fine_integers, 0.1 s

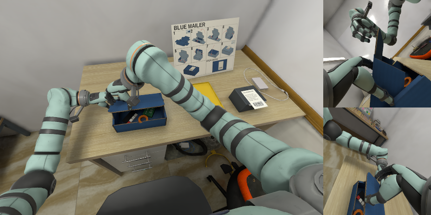R 421 54 215, -8 4 -100, 54 84 -1, 53, tips 13 7 105, 18 72 105, 4 72 105. L 497 81 117, -2 -67 -75, 2 74 -67, 81, tips 13 9 103, 18 -89 104, 3 -90 105. Base. Head -12 47. Camera 146 -17 573, 55 -14 -82, -20 -98 3
42120,5377,21541,-8575,-29334,-284,5271,1257,670,10479,1784,7188,10503,399,7214,10532,49720,8110,11659,-453,-29265,11181,8060,1252,937,10319,1753,-8895,10394,342,-8956,10542,0,0,0,-2088,8193

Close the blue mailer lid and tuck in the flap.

42019,5328,21288,-8576,-29322,-272,5252,1311,642,10495,1787,7177,10502,402,7226,10535,49730,8186,11028,-423,-29172,11332,8060,1452,2437,9619,1828,-8930,10475,294,-8983,10527,9,-6,-1,-2082,8190
